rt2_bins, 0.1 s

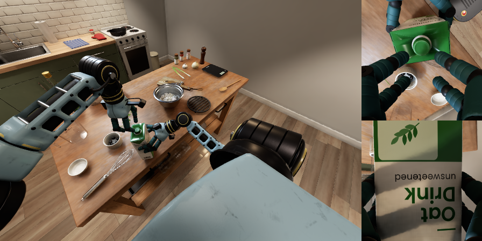R 437 -135 135, 45 78 -43, -86 50 0, 83, tips 18 -53 131, 19 46 132, -19 45 132, -19 -57 133. L 457 -118 255, 0 0 -100, -71 71 0, 30, tips 19 23 131, 19 -23 131, -19 -23 131, -19 23 131. Camera 109 -56 633, 45 -45 -77, -71 -71 0

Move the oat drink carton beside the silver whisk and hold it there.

0 128 128 128 128 128 128 99 128 128 128 128 128 128 128 128 128 128 128 128 128 128 128 128 128 128 186 128 128 128 128 128 128 128 128 128 128 128 128
